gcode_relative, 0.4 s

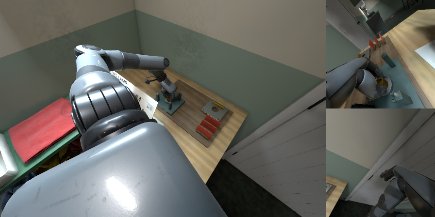R 601 2 562, 0 0 -100, 100 0 0, 96, tips 17 -13 122, 29 106 123, 6 107 125, -18 107 121. L 393 504 57, 0 0 -100, -49 87 0, 18, tips 17 -30 123, 25 -65 125, 6 -65 125, -13 -40 63. Base. Head 59 55. Camera 87 63 699, 30 49 -82, 86 -51 0

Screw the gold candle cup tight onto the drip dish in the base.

T2 G91 G1 X0.3 Y0.0 Z-0.4 A-0.1 B0.2 C-44.5 S3.1
T2 M100 (thumb) 0.7 -0.6 -1.1
T2 M100 (index) -0.1 0.7 -0.7
T2 M100 (middle) 0.0 1.3 -1.0
T2 M100 (ring) -0.1 -0.5 -3.1
